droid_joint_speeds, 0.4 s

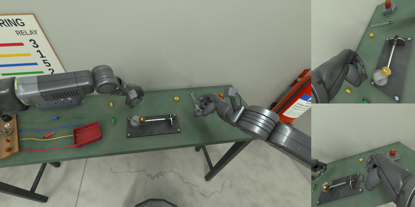R joints 37 59 -43 133 -147 56 -75, 451 -139 1007, 26 72 -64, 94 -34 0, 15, tips 17 26 106, 17 68 108, 6 44 74, -10 40 66, -22 39 60. L joints 92 43 -97 105 67 -51 38, 506 104 957, -1 -1 -100, -84 55 0, 0, tips 18 -36 105, 18 -58 108, 6 -45 63, -10 -43 56, -22 -42 51. Torso joints 313. Head 2 45. Camera 86 2 1406, 69 2 -72, 3 -100 0

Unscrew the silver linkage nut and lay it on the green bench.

[0.00, 0.00, 0.00, 0.00, 0.00, 0.00, 0.00, 0.84, 0.000, 0.000, 0.000, 0.000, 0.000, 0.000, 0.000, 0.000, 0.000, 0.000, 0.000, 0.000, 0.000, 0.000, 0.000, -0.07, -0.05, 0.11, -0.53, 0.94, 0.14, -1.56, 1.00, 0.000, 0.000, 0.000, 0.003, 0.003, -0.003, 0.000, 0.000, 0.000, 0.000, 0.000, 0.000, 0.000, 0.000, 0.000, 0.000, 0.00, 0.00]
